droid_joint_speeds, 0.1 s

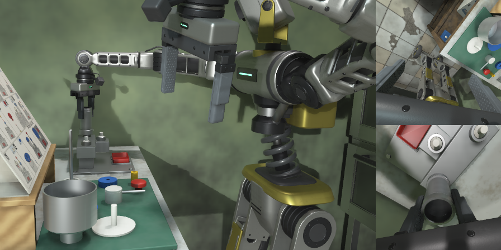R joints 96 58 -99 49 95 -89 -148, 504 -534 174, 0 0 -100, 67 74 0, 43. L joints 146 72 -124 93 -58 104 -136, 381 374 351, 0 -25 -97, 34 -91 24, 110. Torso joints 475. Base. Camera 544 894 416, -29 -94 -19, -96 29 4

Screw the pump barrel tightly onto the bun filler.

[-0.04, -0.04, 0.00, -0.08, 0.01, 0.03, -0.04, 0.71, -0.01, -0.02, 0.00, -0.01, 0.01, -0.01, 0.00, 0.00, 0.000, 0.000, 0.000, 0.00]
